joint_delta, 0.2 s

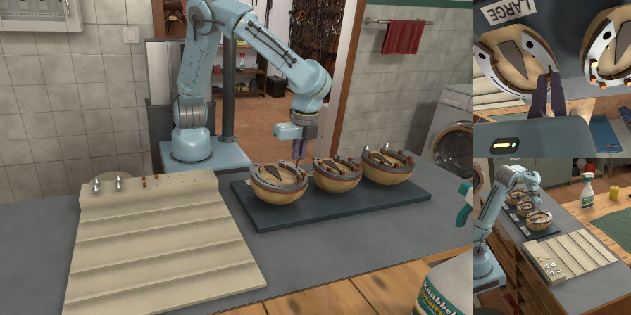R joints 1 28 36 100 -38 68 24, 507 209 139, 0 0 -100, 0 100 0, 8. Torso joints 437. Base. Camera 1159 -196 486, -85 30 -44, 31 95 3

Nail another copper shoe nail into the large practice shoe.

R495511494515500471518492 B500500500
